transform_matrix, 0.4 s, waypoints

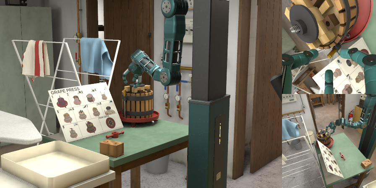R 477 -189 274, 51 -23 -83, -17 92 -36, 50, tips 0 -33 152, 29 17 152, -29 16 152. Base. Camera -900 1703 621, 56 -81 -18, -82 -57 0
matrix: -0.841 -0.166 0.515 0.477 -0.323 0.918 -0.232 -0.189 -0.434 -0.361 -0.825 0.274; gripper: 0.050; thumb: 0.000 -0.033 0.152; index: 0.029 0.017 0.152; middle: -0.029 0.016 0.152
base: 0.000 0.000 0.000

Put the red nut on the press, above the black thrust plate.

matrix: -0.788 -0.265 0.556 0.440 -0.377 0.922 -0.094 -0.056 -0.488 -0.283 -0.826 0.177
